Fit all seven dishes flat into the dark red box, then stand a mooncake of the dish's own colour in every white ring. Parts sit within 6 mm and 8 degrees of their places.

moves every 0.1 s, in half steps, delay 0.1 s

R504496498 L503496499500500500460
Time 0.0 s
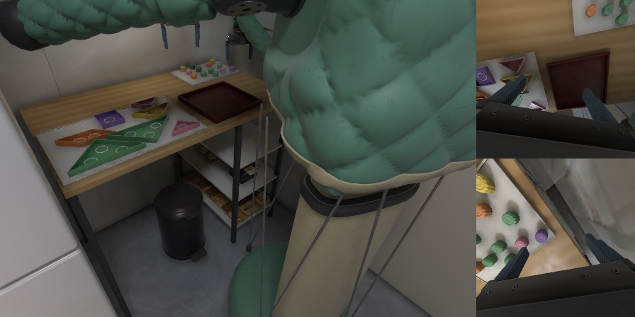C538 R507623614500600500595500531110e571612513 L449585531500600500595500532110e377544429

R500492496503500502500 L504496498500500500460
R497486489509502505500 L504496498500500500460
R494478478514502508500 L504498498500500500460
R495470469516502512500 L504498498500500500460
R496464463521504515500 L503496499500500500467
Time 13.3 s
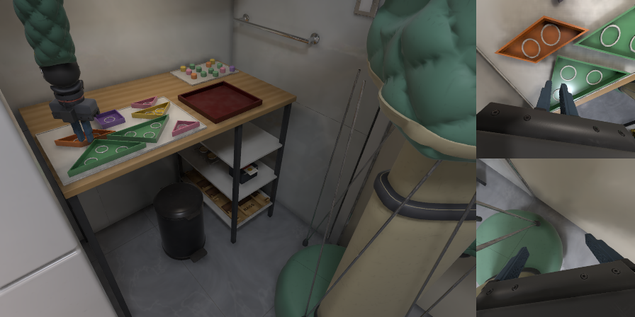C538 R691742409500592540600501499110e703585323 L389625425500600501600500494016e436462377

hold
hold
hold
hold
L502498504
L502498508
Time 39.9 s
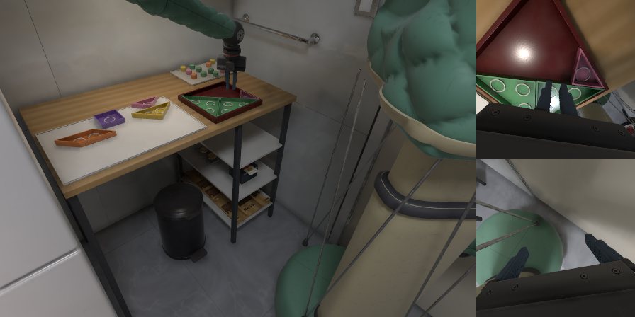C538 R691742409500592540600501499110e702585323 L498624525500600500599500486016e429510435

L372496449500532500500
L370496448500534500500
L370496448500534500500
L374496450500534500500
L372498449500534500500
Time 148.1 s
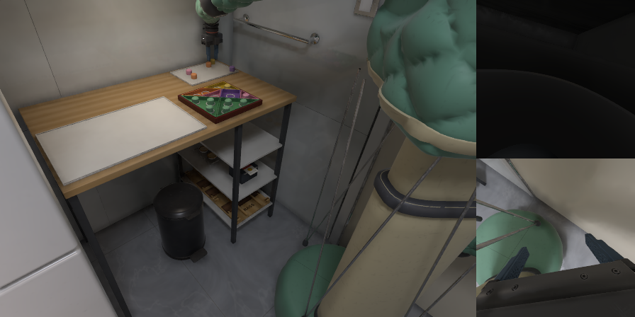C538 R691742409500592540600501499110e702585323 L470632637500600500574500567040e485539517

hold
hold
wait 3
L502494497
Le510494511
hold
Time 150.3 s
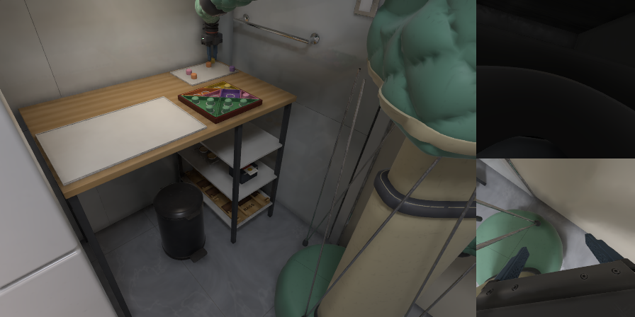C538 R691742409500592540600501499110e702585323 L470630637500600500574500567028e483538516

L508456435
L513478408
L516494388e413490408
L518498373e413486399
L520496370e422484400
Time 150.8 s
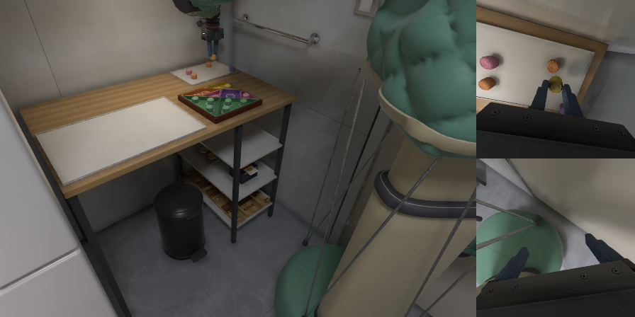C538 R691742409500592540600501499110e702585323 L473622619500600500574500567028e462533498

L520500365e429482400
L521500363e436478401
L521498368e445476409
L520498365e447468405
L518498364
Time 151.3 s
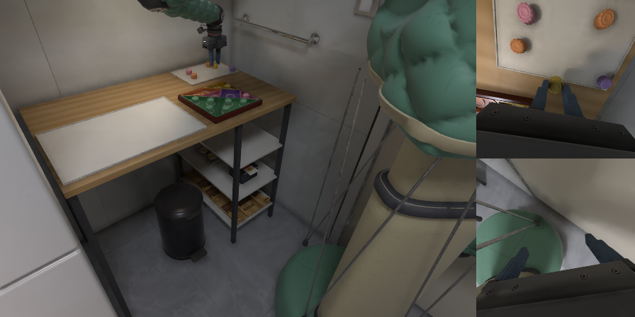C538 R691742409500592540600501499110e702585323 L477622586500600501574500567028e444527471

L518498373
L516498384
L516506407
L511522434
L508524463
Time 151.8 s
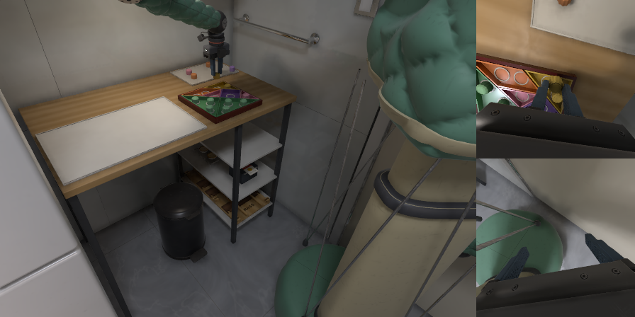C538 R691742409500592540600501499110e702585323 L481622556500600501574500567028e434519450

L503512483
L501500494
hold
hold
L502510497
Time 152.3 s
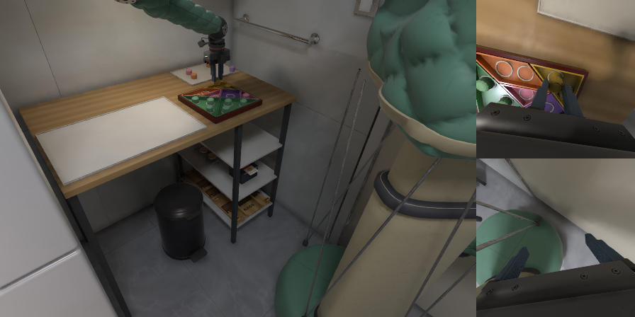C538 R691742409500592540600501499110e703585323 L482626551500600500574500567028e433519448

L502524497
L504526498
L503518499
L503510499
L501506498
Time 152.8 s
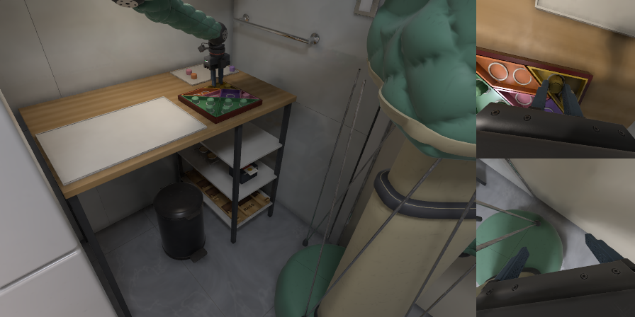C538 R691742409500592540600501499110e703585323 L482631551500600500574500567028e434521449

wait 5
L503498499
hold
hold
hold
L501498498500500500512
hold
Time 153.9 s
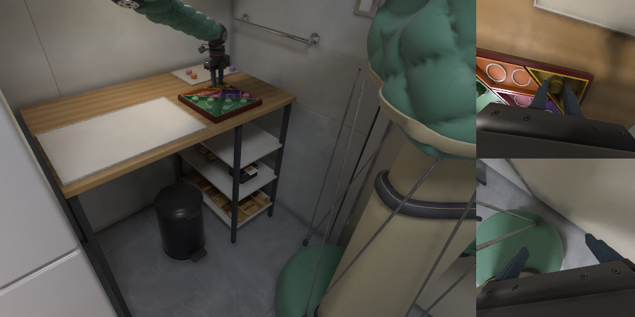C538 R691742409500592540600501499110e702585323 L482632551500600500574500567028e434522449

hold
hold
L501484498
L500462500
L492450509
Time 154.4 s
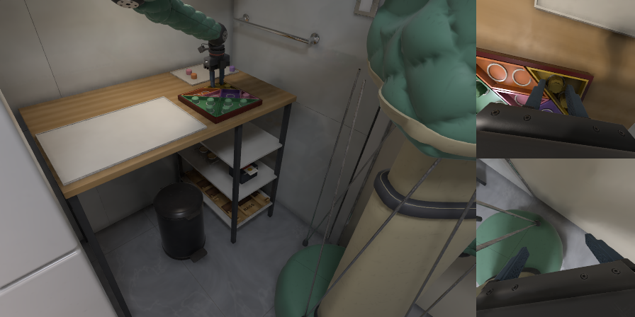C538 R691742409500592540600501499110e702585323 L482631551500600500574500567040e434521449

L477458526e499486506
L458474547e506498522
L440490565e511510532
L428496578e515514541
L421496586
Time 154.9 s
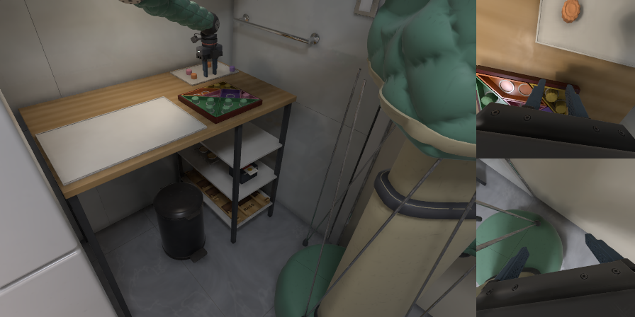C538 R691742409500592540600501499110e702585323 L471624562501600500574500567040e435520452

L426494581
L431494573
L447496557
L463502539
L479502520
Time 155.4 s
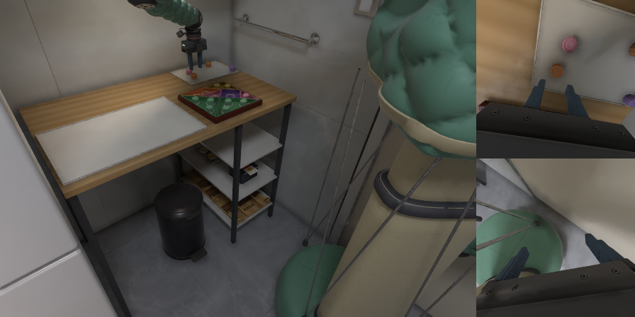C538 R691742409500592540600501499110e703585323 L454624581501600499574500567040e440524464

L493498508
L500496500
hold
hold
L501512498
L500528500
